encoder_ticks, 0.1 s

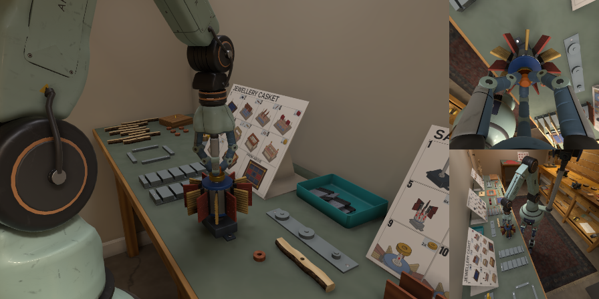R joints 26 12 122 6 38 83, 343 -168 162, 1 0 -100, -39 -92 -1, 14, tips 0 -13 146, 14 8 145, -13 7 146. Torso joints 274. Base. Camera -334 -258 455, 93 9 -34, 9 -100 -3
2341,2186,3439,2117,2485,2988,14,0,-13,146,14,8,145,-13,7,146,274,0,0,2048

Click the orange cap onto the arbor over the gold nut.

2341,2192,3440,2118,2477,2988,0,0,0,139,-5,-2,134,5,-2,135,274,0,0,2048
